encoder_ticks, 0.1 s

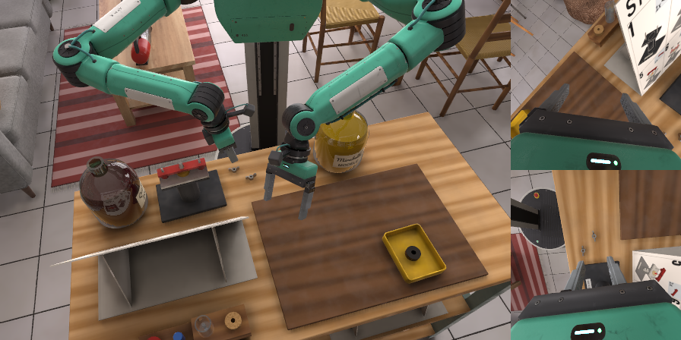R joints 80 42 -88 111 -92 79 -39, 520 -125 162, -5 19 -98, 95 30 1, 43. L joints 101 19 -115 89 -110 50 35, 723 13 199, 51 -18 -84, -66 -71 -25, 100. Torso joints 697. Base. Camera 1185 -39 975, -59 -2 -81, 2 100 -4
2958,2525,1044,3312,1001,2945,1600,43,3198,2259,743,3055,801,2614,2450,100,697,0,0,2048

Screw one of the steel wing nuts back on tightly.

2932,2458,992,3298,909,2947,1662,43,3197,2259,743,3056,800,2613,2451,100,698,0,0,2048
